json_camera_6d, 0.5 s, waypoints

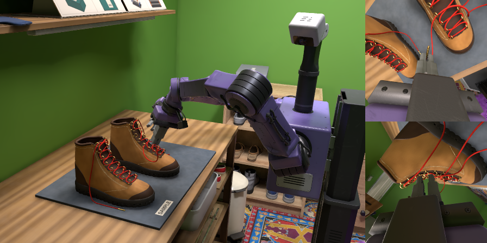R -122 18 1455, -53 70 -49, 68 69 25, 12. L -93 63 1271, -42 80 44, 86 19 48, 3. Base. Camera 671, 4 -94 -34
{"right": {"position": [-0.122, 0.018, 1.455], "rotation": [-0.513, 0.195, 0.836, 0.676, 0.691, 0.254], "gripper": 0.012}, "left": {"position": [-0.093, 0.063, 1.271], "rotation": [-0.302, -0.575, 0.761, 0.857, 0.185, 0.480], "gripper": 0.003}, "base": [0.000, 0.000, 0.000]}

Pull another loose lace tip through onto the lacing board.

{"right": {"position": [-0.122, 0.018, 1.455], "rotation": [-0.514, 0.195, 0.835, 0.676, 0.692, 0.254], "gripper": 0.012}, "left": {"position": [-0.123, 0.053, 1.355], "rotation": [-0.007, -0.337, 0.942, 0.710, 0.662, 0.242], "gripper": 0.000}, "base": [0.000, 0.000, 0.000]}
